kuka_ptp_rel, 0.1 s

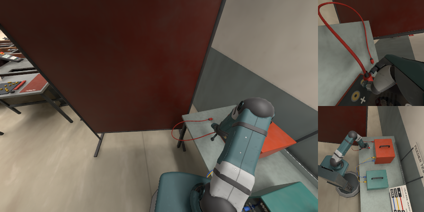R joints 21 53 112 -27 -57, 574 -218 931, 10 -58 -81, 92 37 -15, 9, tips 19 29 124, 17 63 125, 6 45 63. Torso joints 797. Base. Camera 18 189 1749, 67 13 -73, 19 -98 0

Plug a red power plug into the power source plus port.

PTP_REL {A1 0.76, A2 1.80, A3 -0.99, A4 0.31, A5 -0.78}
GRIP(0.0)
